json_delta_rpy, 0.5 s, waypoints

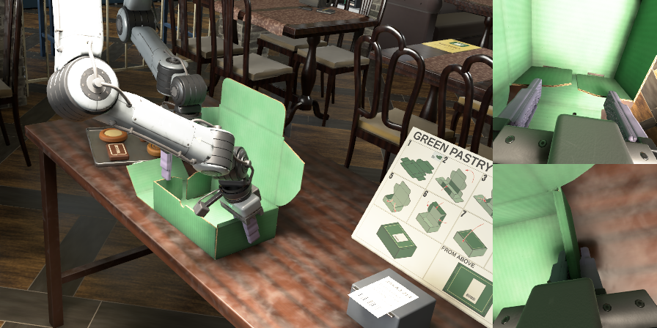R 397 -180 815, 27 26 -93, 69 -72 0, 18. L 212 -13 871, 0 -1 -100, -72 -69 1, 94. Base. Camera 441 -1364 1545, -5 90 -43, 99 10 9

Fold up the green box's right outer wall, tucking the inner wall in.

{"right": {"position": {"x": -1.0, "y": 1.0, "z": -5.5}, "rotation": {"roll": 0.3, "pitch": -0.5, "yaw": 0.1}, "grip": 0.09}, "left": {"position": {"x": -4.5, "y": 2.5, "z": -6.6}, "rotation": {"roll": 0.8, "pitch": 0.0, "yaw": -0.2}}}
